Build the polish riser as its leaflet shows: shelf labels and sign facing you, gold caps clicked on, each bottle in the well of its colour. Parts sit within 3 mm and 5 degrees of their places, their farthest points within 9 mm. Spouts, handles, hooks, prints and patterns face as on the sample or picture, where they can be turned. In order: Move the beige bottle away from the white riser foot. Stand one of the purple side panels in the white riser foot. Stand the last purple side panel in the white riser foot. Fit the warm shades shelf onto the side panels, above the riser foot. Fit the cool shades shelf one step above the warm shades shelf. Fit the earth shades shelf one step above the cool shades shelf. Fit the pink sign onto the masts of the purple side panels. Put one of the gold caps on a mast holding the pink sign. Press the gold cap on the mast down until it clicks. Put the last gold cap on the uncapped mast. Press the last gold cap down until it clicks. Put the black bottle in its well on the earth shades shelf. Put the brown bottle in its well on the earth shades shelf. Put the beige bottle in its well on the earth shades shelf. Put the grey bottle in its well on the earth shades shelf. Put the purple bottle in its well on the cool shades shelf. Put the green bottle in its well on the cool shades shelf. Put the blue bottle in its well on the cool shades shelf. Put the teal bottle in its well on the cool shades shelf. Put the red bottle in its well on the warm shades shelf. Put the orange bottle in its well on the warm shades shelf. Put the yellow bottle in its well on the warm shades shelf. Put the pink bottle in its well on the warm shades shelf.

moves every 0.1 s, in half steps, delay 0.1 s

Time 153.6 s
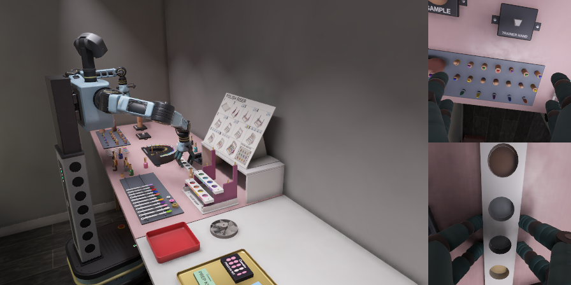C519 R460673642500600500414500449035t519476632i519527631m481527632r481474630e446583575 L343612771500600500558500419112t519566631i519434631m481434631r481566631e272564746

R500500498t500524490i500467486m500465484r500532487
R498488496500506500500t500533483i500455474m500454472r500543475
R497466492500518500500r500542476
R496442483500534500500t500531485
R493422473500550500500i500455474
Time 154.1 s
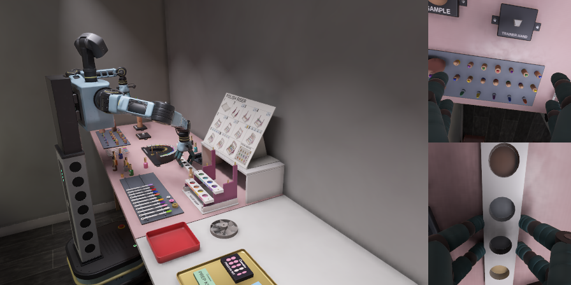C519 R461671641500600500412500452032t519478630i519527631m481525631r481476630e446583574 L344613771500600500558500419112t519566631i519434631m481434631r481566631e272564746

R492422467500556500500
R493434471500550500500
R495458477500534500500
hold
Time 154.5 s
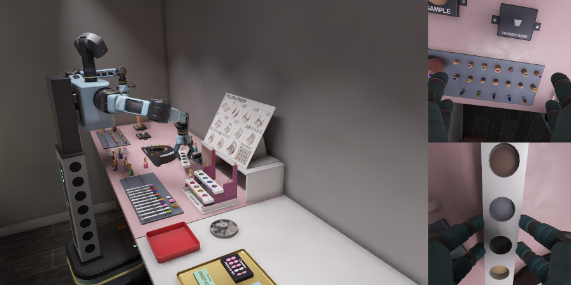C519 R460660637500600500402500478032t519478630i519526631m481525631r481476630e443579566 L344612771500600500558500419112t519566631i519434631m481434631r481566631e271564746

hold
R498496498
hold
hold
R493486475500522500500
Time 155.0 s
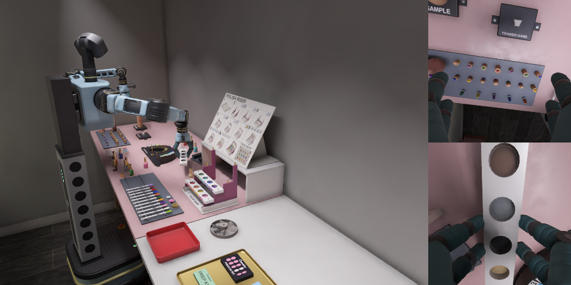C519 R459657636500600500401500485032t519478630i519526631m481525631r481476630e442578565 L344612771500600500558500419112t519566631i519434631m481434631r481566631e272564746

R488472448500544500500
R479458411500574500500
R474450382500592502500
R473450360500606502500
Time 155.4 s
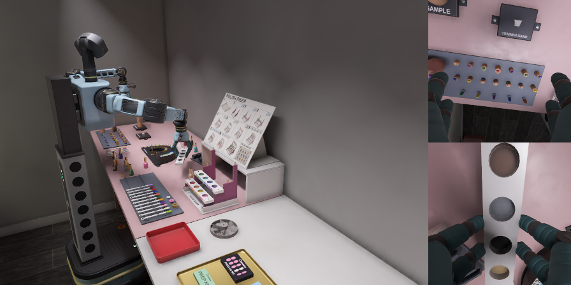C519 R458654629500600500400500505032t519478630i519526631m481525631r481476630e438577558 L344613771500600500558500419112t519566631i519434631m481434631r481566631e271564746

R476454348498612502500
R488460347498614502500
R502462349498614502500e377498421
R525464356498614502500e394504443 Le500500500
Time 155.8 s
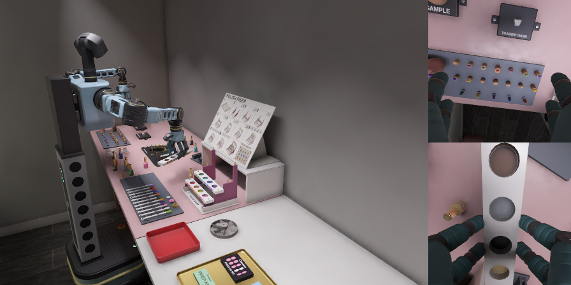C519 R454646606500600500420500561032t519478630i519526631m481525631r481476630e421575539 L344612771500600500558500419112t519566631i519434631m481434631r481566631e272564746

R545464360498614500500
R568464369500614500500
R587464378500614500500
R608464386500614500500
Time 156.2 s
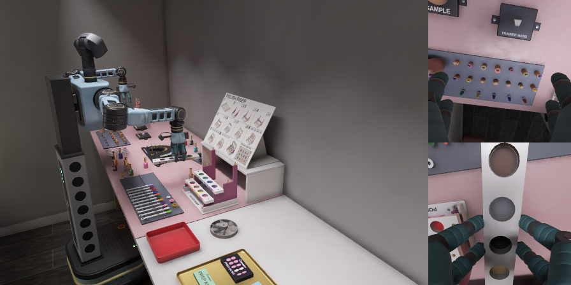C519 R461640584500600500472500596032t519478630i519526631m481525631r481476630e406575531 L344612771500600500558500419112t519566631i519434631m481434631r481566631e272564746

R624464394498614500500
R633470399498614500500
R638478408498614500500
R635494418498610498500
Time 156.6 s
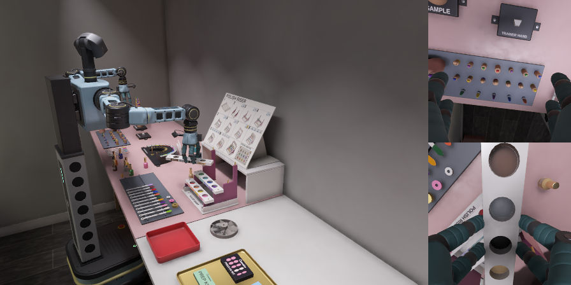C519 R479635566499600500534500594032t519478630i519526631m481525631r481476630e411575534 L344612771500600500558500419112t519566631i519434631m481434631r481566631e272564746

R625510430498602498500
R601522450498584498500
R575524467498562498500
R542518483496536498500
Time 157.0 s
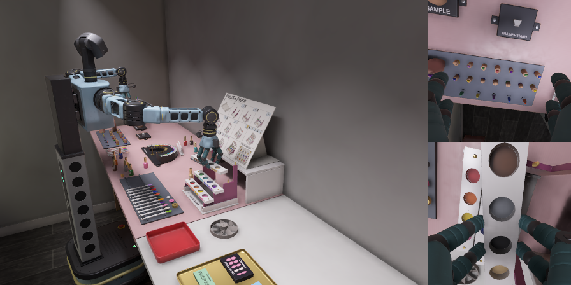C519 R500636554499600501580501560032t519478630i519526631m481525631r481476630e425574543 L344612771500600500558500419112t519566631i519434631m481434631r481566631e272564746

hold
R506502497
hold
R498500500500502498500
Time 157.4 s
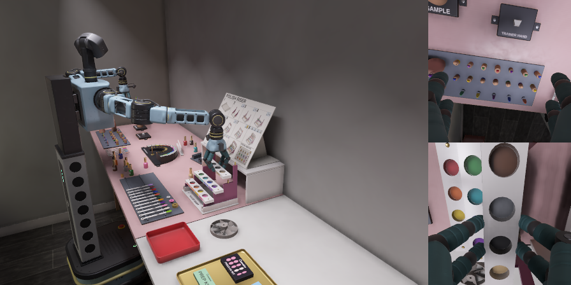C519 R505638552499600500588501547032t519478630i519526631m481525631r481476630e429575547 L344612771500600500558500419112t519566631i519434631m481434631r481566631e272564746

hold
R498498500500500498500
hold
Rt500530486i500455473
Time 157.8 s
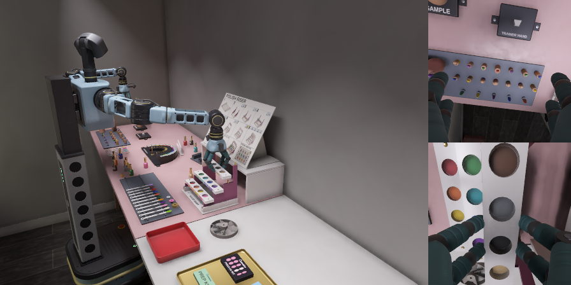C519 R505638552500600500589500546032t519478630i519526631m481525631r481476630e429575547 L344612771500600500558500419112t519566631i519434631m481434631r481566631e272564746

R502502502500498500500
R505510507500494500500
R507516509498492500500
R505518507
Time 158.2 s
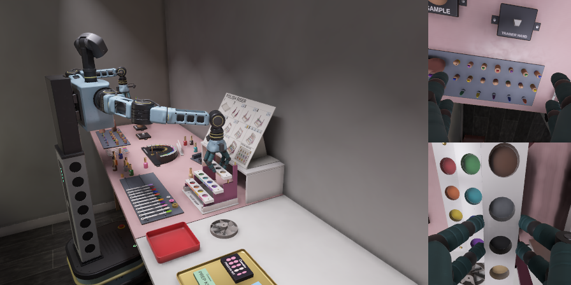C519 R506639553500600500588500548032t519478630i519526631m481525631r481476630e430575547 L344612771500600500558500419112t519566631i519434631m481434631r481566631e272564746

R502518502
R498520500500498498500
R498522500
R498522500
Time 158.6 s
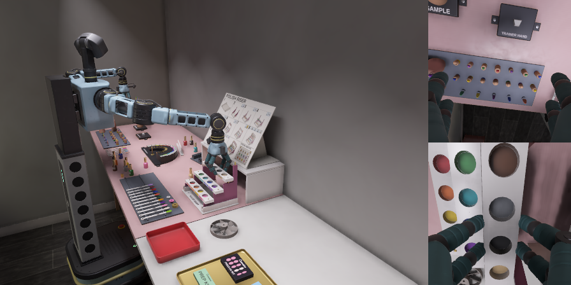C519 R507643553500600499587500550032t519478630i519526631m481525631r481476630e431576548 L344612771500600500558500419112t519566631i519434631m481434631r481566631e272564746

R498518500
hold
hold
hold
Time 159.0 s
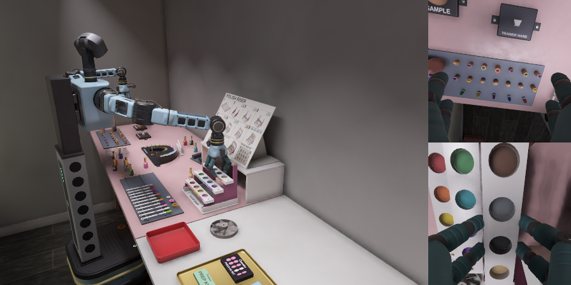C519 R507645553501600499587500550032t519478630i519526631m481525631r481476630e431576549 L344612771500600500558500419112t519566631i519434631m481434631r481566631e272564746

hold
R498502500t500516494i500474490m500474490r500523491
R498500500t500501500i500501500m500501500r500501500
Rt500498500i500502500m500502500r500498500
R498498500t500496500i500504500m500504500r500496500
R498486500t500489500i500509500m500509500r500490500
R498472500t500487500i500510500m500509500r500489501
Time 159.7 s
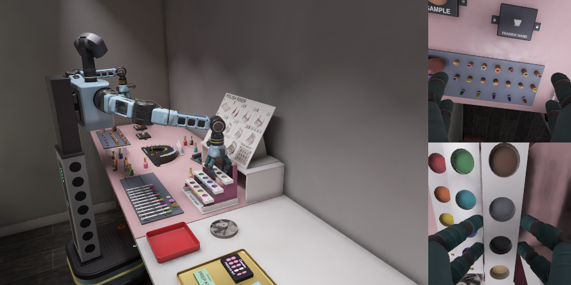C519 R507645553501600499586500550040t519474631i519530631m481529631r481473630e431576548 L344612771500600500558500419112t519566631i519434631m481434631r481566631e272564746

R498464500t500492500i500505500m500506500r500493501
R498464500i500500501
Ri500498500m500500499
Rm500499500
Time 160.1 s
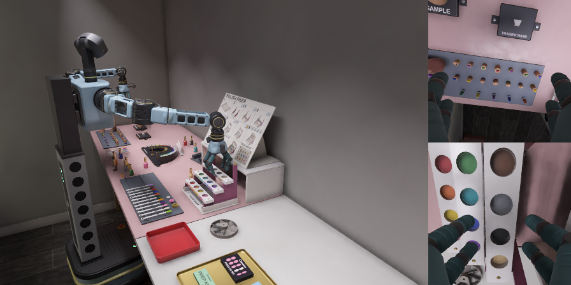C519 R507640553501600499586500550056t519464631i519536631m481536631r481465631e430575548 L344612771500600500558500419112t519566631i519434631m481434631r481566631e272564746

hold
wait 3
R496496500
hold
hold
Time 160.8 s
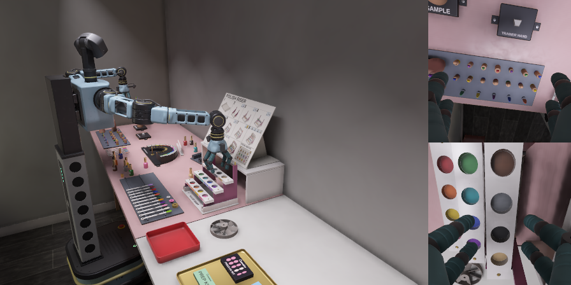C519 R507639553501600499586500550054t519464631i519535631m481535631r481465631e430575548 L344612771500600500558500419112t519566631i519434631m481434631r481566631e272564746

R498498502
hold
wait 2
R484476502500494500500t500506500i500494500m500494500r500506500
R467454508500486500500t500512500i500488500m500488500r500512500
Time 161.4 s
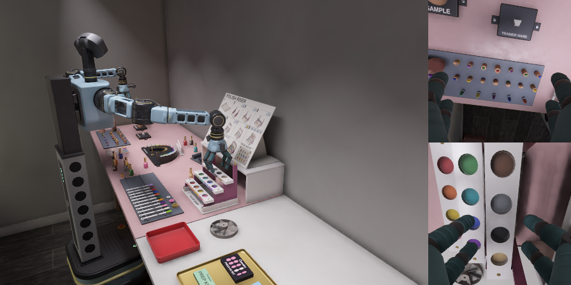C519 R506639554501600499586500550054t519465631i519535631m481535631r481465631e430575548 L344612771500600500558500419112t519566631i519434631m481434631r481566631e272564746

R444436532500472500500t500512500i500488500m500488500r500512500
R424434561500458500500t500512500i500488500m500488500r500512500
R414448596500442500500t500503500i500495499m500494499r500506499
R410468626500432502500t500513496i500480493m500479493r500521493
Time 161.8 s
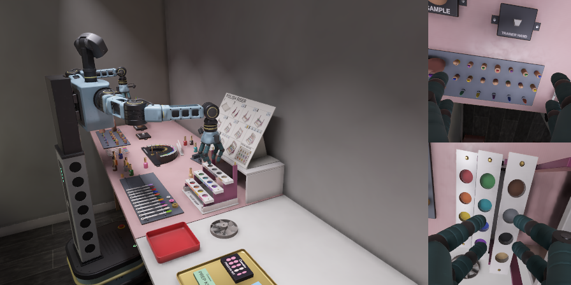C519 R498630559502600499577499564027t519479631i519522631m481522631r481478631e424574542 L344612771500600500558500419112t519566631i519434631m481434631r481566631e272564746

R414490645502426502500t500503500i500495499m500494499r500506499
R419506653502426504500t500513495i500481493m500480492r500520492
R423518658502424502500t500497502i500505503m500507503r500494503
R427524658502422502500m500508503
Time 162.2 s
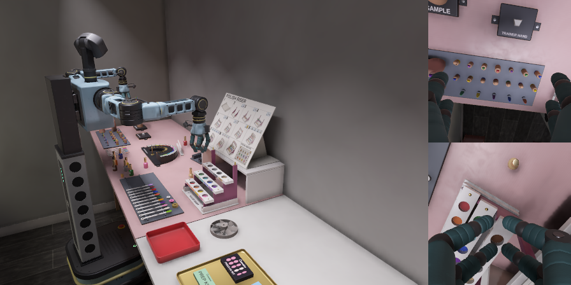C519 R485628582502600499546500589004t519488628i519508627m481507627r481493627e420573539 L344612771500600500558500419112t519566631i519434631m481434631r481566631e272564746

R428524661502418502500
R430524663502414502500
R432524663502410502500e570508569
R434524665502408502500e575506582
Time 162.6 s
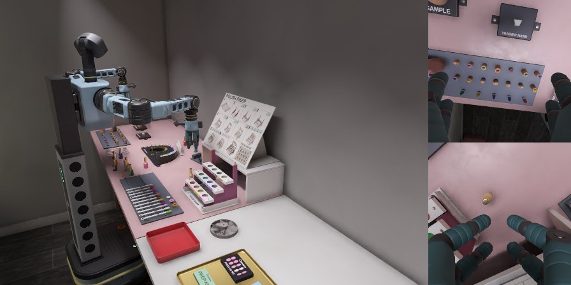C519 R474632608502600499503501600018t519483631i519516631m481517631r481483631e427574545 L344612771500600500558500419112t519566631i519434631m481434631r481566631e272564746

R436524664502406502500e577504598
R438522664502404502500
R438522664502402502500
R440522666502400500500
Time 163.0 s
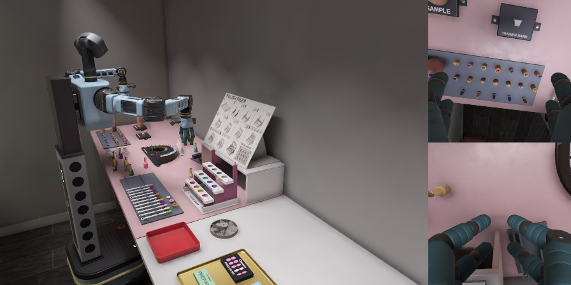C519 R464636634501600500453501588018t519482631i519517631m481517631r481483631e439575559 L344612771500600500558500419112t519566631i519434631m481434631r481566631e272563746

R440522664502398500500
R442522664502398500500
R444524660502402500500e523512660
R449528659502408500500e509508660
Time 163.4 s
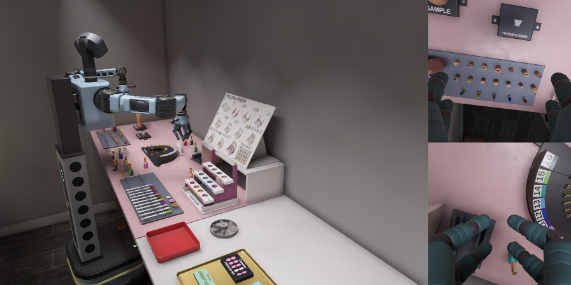C519 R456639661500600500413500549018t519482631i519517631m481517631r481483631e448577582 L344612771500600500558500419112t519566631i519434631m481434631r481566631e271563746

R451530655502416500500e493514656
R456532650502422500500e479516655
R458538644502432500500e466520649
R463544639502440498500e452524645
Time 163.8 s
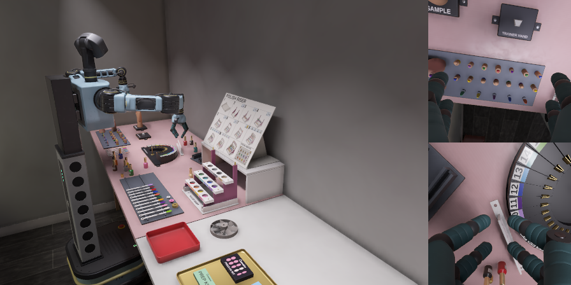C519 R448644686499600499400499505018t519482631i519517631m481517631r481483631e449579607 L344612771500600500558500419112t519566631i519434631m481434631r481566631e271563746

R470546629502452498500e440532634
R476548616502464498500e431532621
R483542591504478498500e438526597
R488534565504488498500
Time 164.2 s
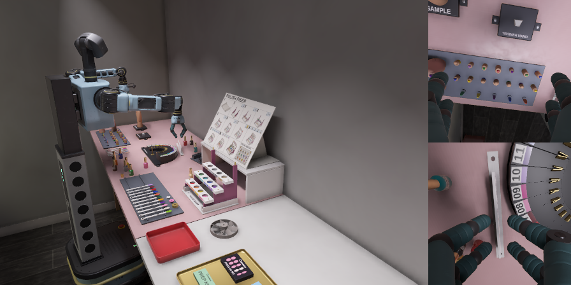C519 R444652707499600499402499479018t519482631i519517631m481517631r481483631e440584629 L344612771500600500558500419112t519566631i519434631m481434631r481566631e271563746

R493520537
hold
hold
hold
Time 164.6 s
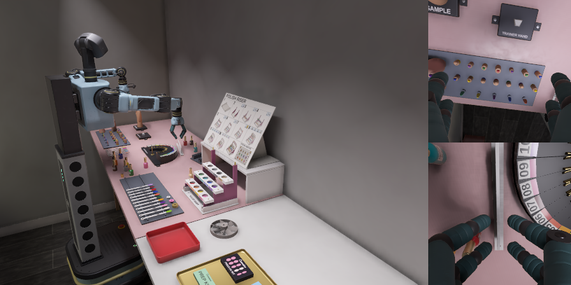C519 R443655713500600500403500475018t519482631i519517631m481517631r481483631e434586638 L343612771500600500558500419112t519566631i519434631m481434631r481566631e271563746

hold
R500500498500500500500
hold
R500508496
R500524496
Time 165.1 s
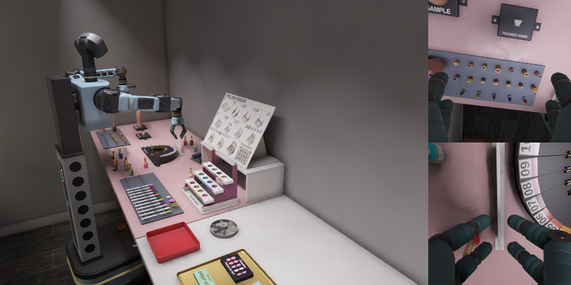C519 R443656714500600500403500475018t519482631i519517631m481517631r481483631e433586638 L344613771500600500558500419112t519566631i519434631m481434631r481566631e271563746

R500538496
R500546496
R500544496
R500538496
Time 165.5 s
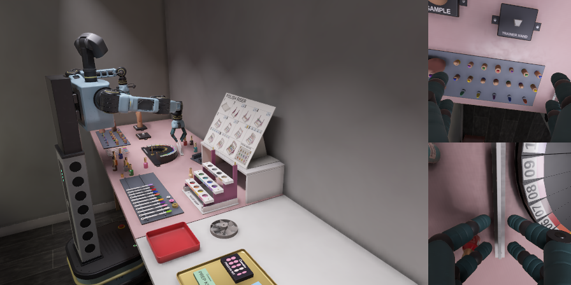C519 R443662713500600500403500475018t519482631i519517631m481517631r481483631e432588639 L344612771500600500558500419112t519566631i519434631m481434631r481566631e271563746

R498528496
hold
R498506498
hold
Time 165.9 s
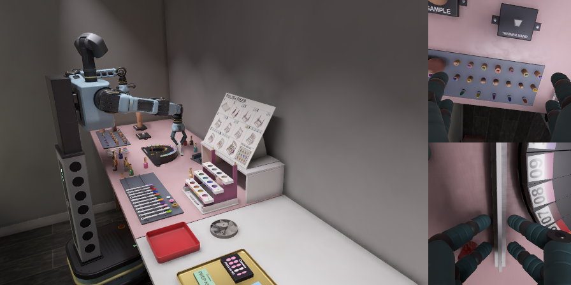C519 R443666713500600500403500475018t519482631i519517631m481517631r481483631e431591640 L344612771500600500558500419112t519566631i519434631m481434631r481566631e271563746

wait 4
R500498496
R501498494
hold
hold
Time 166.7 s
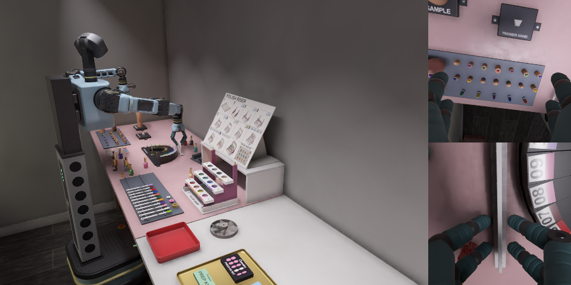C519 R443666713500600500403500475018t519482631i519517631m481517631r481483631e431591640 L344613771500600500558500419112t519566631i519434631m481434631r481566631e271563746

hold
Rt500505500i500496500m500495500r500505500
hold
Rt500505500i500496500m500495500r500505500
Rt500505500i500496500m500495500r500505500
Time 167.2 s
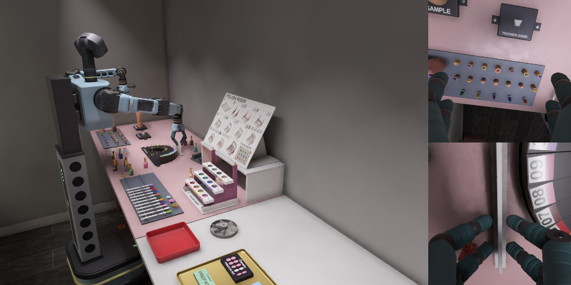C519 R443666713500600500403500475013t519486631i519514631m481514631r481486631e431591640 L344613771500600500558500419112t519566631i519434631m481434631r481566631e271563746

Rt500505500i500496500m500495500r500505500
Rt500505500i500496500m500495500r500505500
Rt500505500i500496500m500495500r500505500
Rt499500500i500498500m500500499r500501500
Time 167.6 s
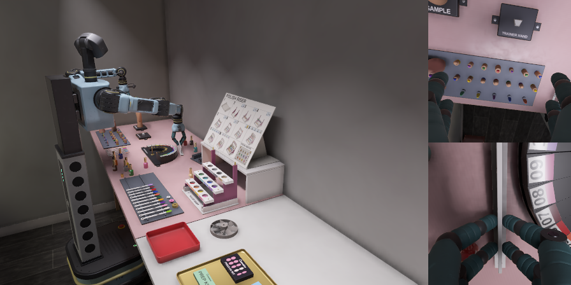C519 R443666713500600500403500475003t519491631i519510631m481510631r481491631e431591640 L344612771500600500558500419112t519566631i519434631m481434631r481566631e271563746

Rt500508496i500487494m500486493r500514493
Rt500517490i500474485m500473484r500527484
Rt500524485i500466475m500465475r500535474
Rt500522486i500467476m500466476r500534475
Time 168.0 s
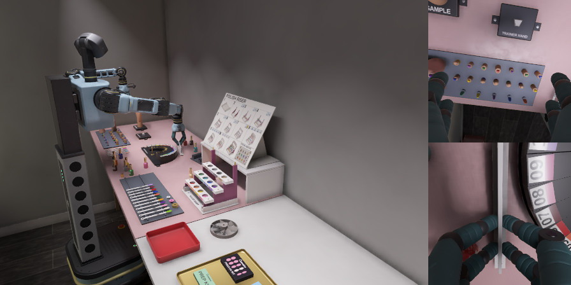C519 R443666713500600500403500475000t519493630i519508631m481508631r481493631e431591640 L344613771500600500558500419112t519566631i519434631m481434631r481566631e271563746

hold
Ri500468477r500533476
Rt500521487
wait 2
R508474485500498500500
R515452474500496500500
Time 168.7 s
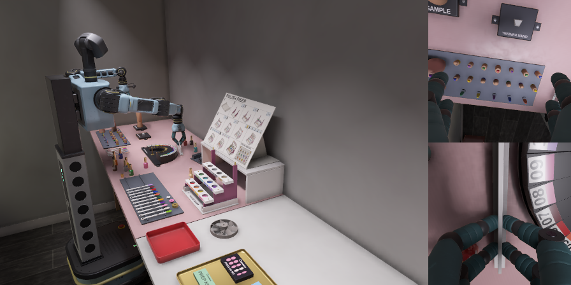C519 R443666713500600500403500475000t519494630i519508630m481507630r481493631e431591640 L344613771500600500558500419112t519566631i519434631m481434631r481566631e271563746

R524438465500494500500
R525440461500494500500
R518458470
hold
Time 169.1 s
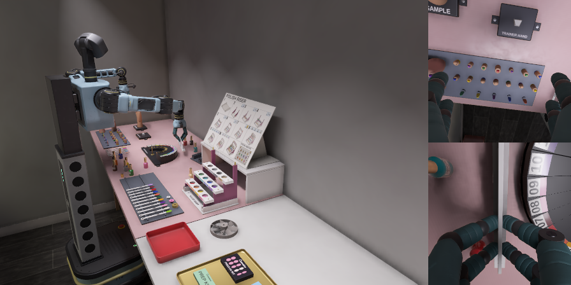C519 R447657708500600500404500472000t519494630i519508630m481507630r481493631e437587634 L344612771500600500558500419112t519566631i519434631m481434631r481566631e271563746

hold
hold
hold
hold
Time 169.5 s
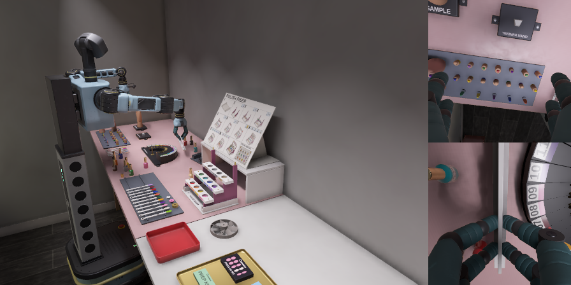C519 R448656707500600500404500472000t519494630i519508630m481507630r481493631e438586632 L344613771500600500558500419112t519566631i519434631m481434631r481566631e271563746

R508480467500498500500
R518462434500496500500
R529442393500494500500
R535432361500492500500
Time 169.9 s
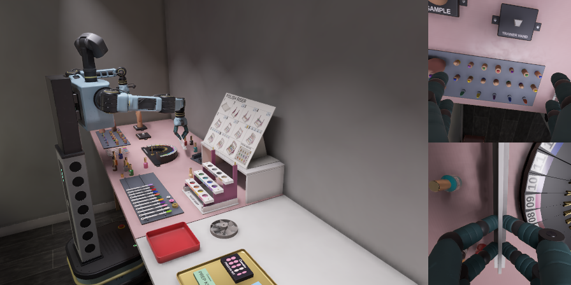C519 R449652701500600500404500471000t519494630i519508630m481507630r481493631e441584628 L343613771500600500558500419112t519566631i519434631m481434631r481566631e271563746

R536428339
R531432328500494502500
R528440322
R528444320498496502500
